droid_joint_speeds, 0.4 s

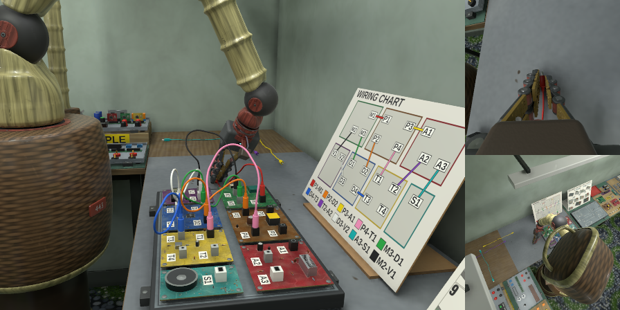R joints -22 26 49 79 34 53 -123, 401 284 824, -49 29 -82, 81 51 -30, 11. Torso joints 260. Base. Camera 711 -701 1160, -25 93 -26, 96 26 1

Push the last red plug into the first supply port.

[0.07, -0.23, -0.11, 0.15, -0.09, 0.20, 0.28, 0.94, 0.000, 0.000, 0.000, 0.000]
